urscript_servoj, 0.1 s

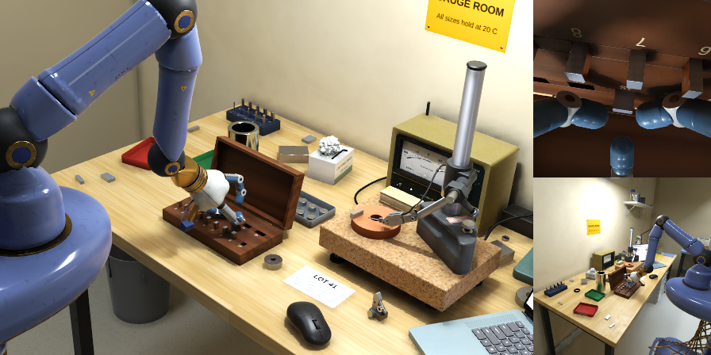R joints 14 53 15 130 14 -47 -88, 547 -19 50, 68 -9 -72, 34 92 21, 24, tips 0 -20 133, 17 10 133, -17 10 132. Torso joints 572. Base. Camera -467 -1067 942, 64 60 -48, 70 -71 3
servoj([0.2408, 0.9163, 0.2557, 2.2693, 0.2433, -0.8190, -1.5398])
rq_move(213)
set_thumb([0.000, -0.020, 0.133])
set_index([0.017, 0.010, 0.133])
set_middle([-0.017, 0.010, 0.132])
set_torso([0.572])
set_base([0.000, 0.000, 0.0000])

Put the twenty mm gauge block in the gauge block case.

servoj([0.2392, 0.8788, 0.2580, 2.2931, 0.2520, -0.8067, -1.5377])
set_thumb([0.000, -0.021, 0.132])
set_index([0.018, 0.010, 0.132])
set_base([0.000, 0.000, 0.0001])
